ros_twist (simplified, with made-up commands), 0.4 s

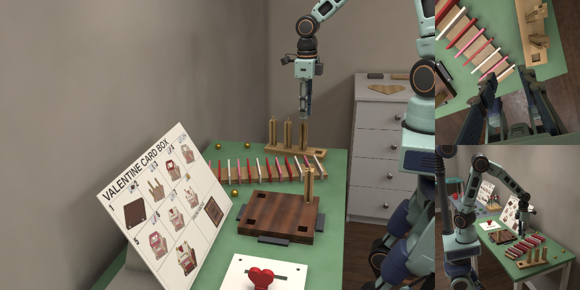R 403 -60 1028, -1 1 -100, -1 -100 -1, 40. Base. Camera 125 1183 1464, 41 -82 -40, -90 -42 -6

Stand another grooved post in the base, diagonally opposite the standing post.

twist: {linear: {x: 0.052, y: -0.181, z: -0.061}, angular: {x: -0.01, y: 0.01, z: -0.10}}
gripper: {position: 0.040}
cmd_vel: {linear: {x: 0.000, y: 0.000}, angular: {z: 0.000}}
